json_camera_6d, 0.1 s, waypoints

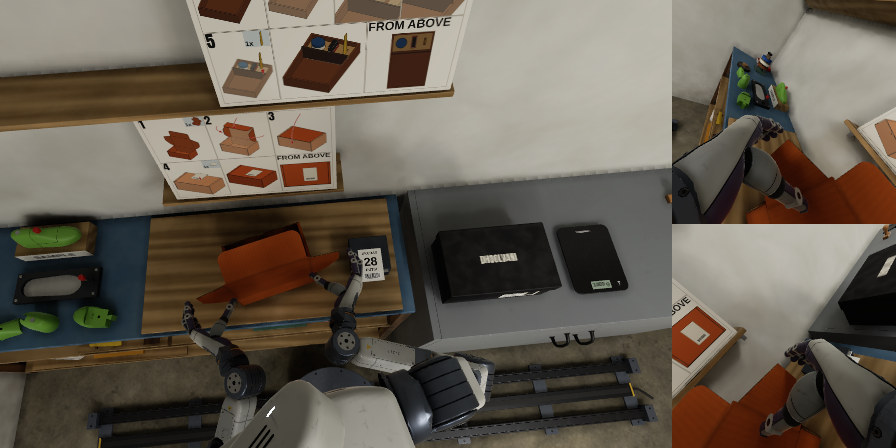R -11 107 1062, -56 -61 56, 82 -49 29, 96, tips 15 -12 123, 21 106 124, 4 106 125, -13 107 122, -27 103 103. L -320 205 1021, -5 -78 63, 99 -10 -5, 96, tips 15 12 123, 21 -105 124, 4 -106 125, -12 -107 122, -28 -103 103. Base. Camera 1236, 0 -37 -93
{"right": {"position": [-0.011, 0.107, 1.062], "rotation": [-0.105, -0.622, -0.776, 0.821, -0.494, 0.285], "gripper": 0.096, "thumb": [0.015, -0.012, 0.123], "index": [0.021, 0.106, 0.124], "middle": [0.004, 0.106, 0.125], "ring": [-0.013, 0.107, 0.122], "little": [-0.027, 0.103, 0.103]}, "left": {"position": [-0.320, 0.205, 1.021], "rotation": [-0.102, -0.622, -0.777, 0.994, -0.102, -0.049], "gripper": 0.096, "thumb": [0.015, 0.012, 0.123], "index": [0.021, -0.105, 0.124], "middle": [0.004, -0.106, 0.125], "ring": [-0.012, -0.107, 0.122], "little": [-0.028, -0.103, 0.103]}, "base": [0.000, 0.000, 0.000]}

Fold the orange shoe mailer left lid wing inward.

{"right": {"position": [-0.028, 0.095, 1.069], "rotation": [-0.107, -0.629, -0.770, 0.817, -0.497, 0.292], "gripper": 0.096, "thumb": [0.015, -0.012, 0.123], "index": [0.021, 0.106, 0.124], "middle": [0.004, 0.106, 0.125], "ring": [-0.013, 0.106, 0.122], "little": [-0.028, 0.104, 0.102]}, "left": {"position": [-0.316, 0.189, 1.032], "rotation": [-0.101, -0.621, -0.777, 0.994, -0.098, -0.052], "gripper": 0.096, "thumb": [0.015, 0.012, 0.123], "index": [0.020, -0.106, 0.124], "middle": [0.004, -0.106, 0.125], "ring": [-0.012, -0.107, 0.122], "little": [-0.028, -0.104, 0.102]}, "base": [0.000, 0.000, 0.000]}
